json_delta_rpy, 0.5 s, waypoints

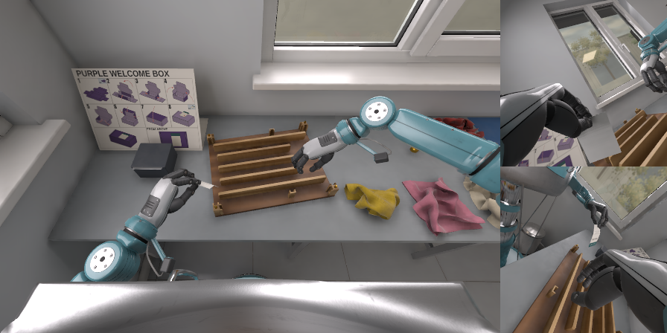R 436 -166 937, -1 11 -99, -9 99 11, 20, tips 15 29 124, 21 64 125, 4 64 125. L 360 141 982, 66 -46 -60, -63 11 -77, 0, tips 15 -43 122, 21 -51 125, 4 -54 124. Base. Head 0 56. Camera 114 0 1428, 56 0 -83, 0 -100 0

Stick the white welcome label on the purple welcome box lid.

{"right": {"position": {"x": -0.9, "y": -4.0, "z": -0.2}, "rotation": {"roll": 0.0, "pitch": 0.0, "yaw": -0.5}, "thumb": {"thumb_x": 0.1, "thumb_y": -0.2, "thumb_z": 0.0}, "index": {"index_x": 0.3, "index_y": 0.6, "index_z": 0.3}, "middle": {"middle_x": 0.0, "middle_y": -0.5, "middle_z": 0.3}}, "left": {"position": {"x": 17.9, "y": -114.2, "z": -6.0}, "rotation": {"roll": 0.1, "pitch": -2.3, "yaw": 1.8}, "thumb": {"thumb_x": 4.2, "thumb_y": -25.6, "thumb_z": -14.0}, "index": {"index_x": -2.2, "index_y": 21.6, "index_z": -11.6}, "middle": {"middle_x": 0.7, "middle_y": 8.9, "middle_z": -4.5}}, "base": {"forward": 0.0, "left": -0.2, "turn_left": 0.0}}
